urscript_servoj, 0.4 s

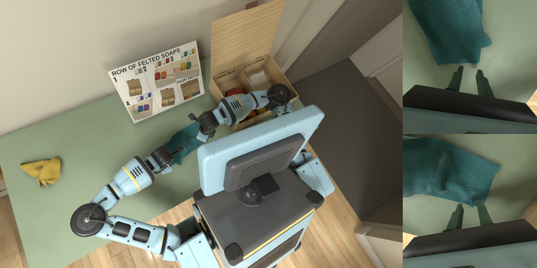R joints 128 19 -95 108 95 -85 51, 436 -28 878, 0 0 -100, 60 -80 0, 31. L joints 137 50 -109 130 -90 78 162, 404 203 855, 4 0 -100, -99 12 -4, 31. Torso joints 341. Base. Camera 225 214 1868, 22 -23 -95, -48 -87 10
servoj([2.2421, 0.3332, -1.6598, 1.8844, 1.6659, -1.4916, 0.8960]) # right
rq_move(182) # right
servoj([2.3892, 0.8808, -1.9063, 2.2746, -1.5639, 1.3584, 2.8221]) # left
rq_move(183) # left
set_torso([0.341])
set_base([0.000, 0.000, 0.0000])

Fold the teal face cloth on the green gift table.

servoj([2.2229, 0.3659, -1.6684, 1.8901, 1.6527, -1.4841, 0.5870]) # right
servoj([2.3791, 0.8606, -1.9071, 2.2619, -1.5662, 1.3577, 2.8610]) # left
set_torso([0.342])
